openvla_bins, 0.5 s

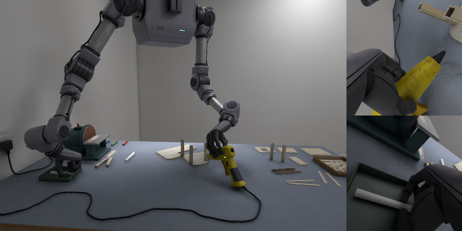R -426 247 833, 1 98 19, 42 -17 89, 2, tips 15 33 108, 22 55 110, 5 45 63, -12 43 55, -28 40 51. L 188 156 823, 13 89 -43, 95 1 30, 30, tips 15 -24 124, 22 -68 126, 5 -68 125, -13 -67 122, -32 -65 109. Base. Camera 400, 0 -98 -19

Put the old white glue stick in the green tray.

128 128 128 128 128 128 36 128 122 128 129 136 128 128 127 133 128 128 132 128 127 131 128 128 128 128 128 128 38 128 128 128 128 128 128 128 128 128 128 128 128 128 128 128 128 128 128
